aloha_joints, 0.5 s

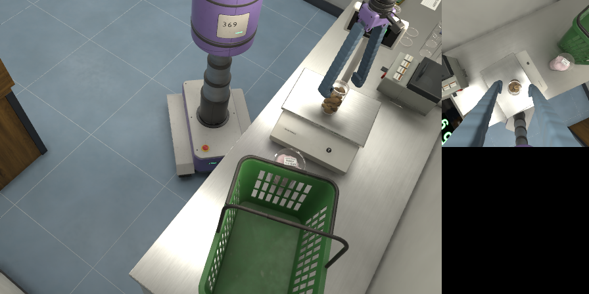R joints -28 26 118 -1 33 15, 561 277 1154, 4 1 -100, 24 -97 0, 105. Torso joints 376. Camera 1296 -353 2116, -49 16 -86, 17 98 9
[-0.486, 0.453, 2.060, -0.013, 0.583, 0.259, 0.55, 0.376]

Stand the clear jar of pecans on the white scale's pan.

[-0.449, 0.367, 1.963, -0.014, 0.769, 0.221, 0.64, 0.376]
